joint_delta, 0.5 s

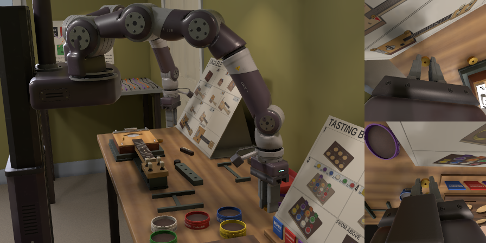R joints 35 77 6 67 0 29 -47, 457 -464 53, 1 0 -100, 20 -98 0, 22. L joints 37 77 7 70 0 26 103, 439 473 48, 1 1 -100, -64 -77 -1, 22. Torso joints 855. Base. Camera -31 -1464 549, 25 94 -24, 96 -26 -3

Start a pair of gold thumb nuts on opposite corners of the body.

R388323575702503407199478 L446342548663504448588478 B500500500
